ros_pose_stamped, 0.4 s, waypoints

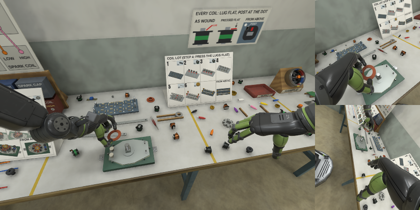R 363 -250 1015, 1 0 -100, 38 93 1, 96, tips 15 -12 123, 21 106 124, 4 106 125, -13 107 122, -28 104 102. L 415 205 940, 3 -42 -91, -100 -9 1, 29, tips 15 -17 110, 16 -77 111, 6 -45 65, -10 -43 57, -22 -41 52. Base. Head 6 41. Camera 105 8 1383, 75 7 -66, 10 -100 0
right_pose: {position: {x: 0.3626, y: -0.2502, z: 1.0147}, orientation: {x: 0.192, y: 0.981, z: 0.003, w: 0.005}}
right_gripper: {position: 0.0960}
right_thumb: {thumb_x: 0.0150, thumb_y: -0.0120, thumb_z: 0.1231}
right_index: {index_x: 0.0211, index_y: 0.1057, index_z: 0.1242}
right_middle: {middle_x: 0.0040, middle_y: 0.1063, middle_z: 0.1253}
right_ring: {ring_x: -0.0125, ring_y: 0.1068, ring_z: 0.1216}
right_little: {little_x: -0.0281, little_y: 0.1044, little_z: 0.1022}
left_pose: {position: {x: 0.4149, y: 0.2049, z: 0.9400}, orientation: {x: 0.721, y: -0.657, z: 0.159, w: 0.149}}
left_gripper: {position: 0.0289}
left_thumb: {thumb_x: 0.0150, thumb_y: -0.0168, thumb_z: 0.1097}
left_index: {index_x: 0.0156, index_y: -0.0767, index_z: 0.1107}
left_middle: {middle_x: 0.0062, middle_y: -0.0446, middle_z: 0.0645}
left_ring: {ring_x: -0.0097, ring_y: -0.0425, ring_z: 0.0573}
left_little: {little_x: -0.0216, little_y: -0.0409, little_z: 0.0522}
base: {forward: 0.0000, left: 0.0000, turn_left: 0.000}
head: {pan: 0.099, tilt: 0.719}

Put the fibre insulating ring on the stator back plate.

right_pose: {position: {x: 0.3627, y: -0.2502, z: 1.0147}, orientation: {x: 0.192, y: 0.981, z: 0.003, w: 0.005}}
right_thumb: {thumb_x: 0.0149, thumb_y: -0.0119, thumb_z: 0.1231}
right_index: {index_x: 0.0211, index_y: 0.1056, index_z: 0.1243}
right_middle: {middle_x: 0.0039, middle_y: 0.1062, middle_z: 0.1253}
right_ring: {ring_x: -0.0126, ring_y: 0.1067, ring_z: 0.1216}
right_little: {little_x: -0.0282, little_y: 0.1043, little_z: 0.1022}
left_pose: {position: {x: 0.4221, y: 0.1722, z: 0.9053}, orientation: {x: 0.590, y: -0.783, z: 0.117, w: 0.157}}
left_gripper: {position: 0.0273}
left_thumb: {thumb_x: 0.0154, thumb_y: -0.0185, thumb_z: 0.1094}
left_index: {index_x: 0.0157, index_y: -0.0755, index_z: 0.1104}
left_middle: {middle_x: 0.0061, middle_y: -0.0441, middle_z: 0.0649}
left_ring: {ring_x: -0.0098, ring_y: -0.0427, ring_z: 0.0572}
left_little: {little_x: -0.0211, little_y: -0.0406, little_z: 0.0523}
head: {pan: 0.101, tilt: 0.718}
